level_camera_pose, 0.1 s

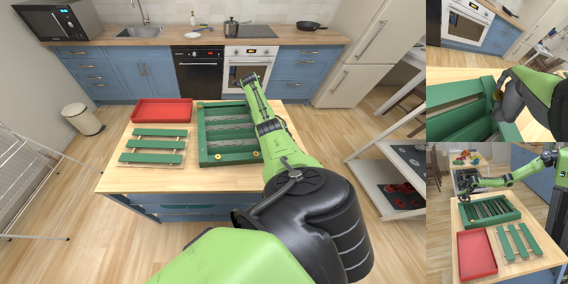R 225 533 694, 0 100 0, 69 0 73, 13, tips 12 28 106, 23 69 108, 6 44 71, -10 41 64. Base. Head -35 52. Camera 585, 0 79 62, 100 0 0
R556633423500600500569500573013t500500500i500500500m500500500r500500500 B500500500 E500500

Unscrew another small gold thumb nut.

R556633424500600500569500573013t507501499i495498499m500500499
